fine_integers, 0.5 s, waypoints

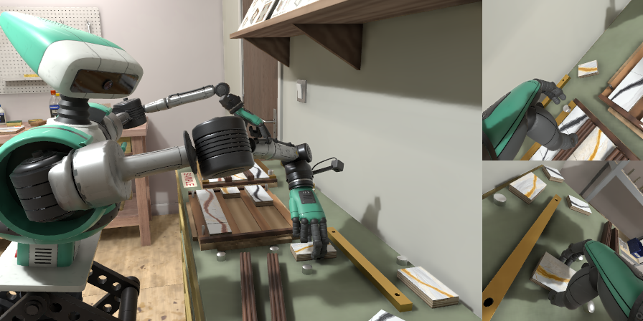R 576 -117 37, 0 0 -100, -8 -100 0, 53, tips 15 13 124, 24 80 125, 7 81 125, -10 40 66, -21 39 60. L 562 406 170, -1 0 -100, -95 31 1, 65, tips 15 -7 124, 24 -87 125, 7 -87 125, -10 -41 66, -22 -39 60. Base. Camera 242 -888 463, 20 95 -25, 98 -21 -2
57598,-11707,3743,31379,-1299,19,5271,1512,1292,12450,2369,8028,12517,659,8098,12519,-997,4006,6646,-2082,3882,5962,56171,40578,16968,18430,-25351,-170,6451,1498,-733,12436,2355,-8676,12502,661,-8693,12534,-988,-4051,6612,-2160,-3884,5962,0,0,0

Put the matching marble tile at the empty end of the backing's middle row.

57196,-11178,7598,31406,-271,13,3521,1592,2986,12230,2303,7005,12432,607,7249,12388,-994,3998,6101,-2006,3940,5479,56182,40573,16953,18430,-25349,-173,6492,1502,-703,12436,2351,-8656,12501,656,-8632,12539,-993,-4071,6589,-2138,-3879,5967,1,4,-2
